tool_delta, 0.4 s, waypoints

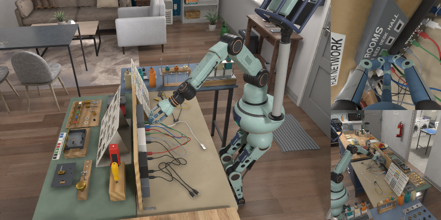R -95 887 1198, -77 63 -10, 63 77 6, 1, tips 0 -3 146, 7 8 148, -8 8 148. Base. Camera 1965, -1 57 82, 100 2 0

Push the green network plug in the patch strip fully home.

R501500501501500500499t500504498i491490494m509491495 B500500500
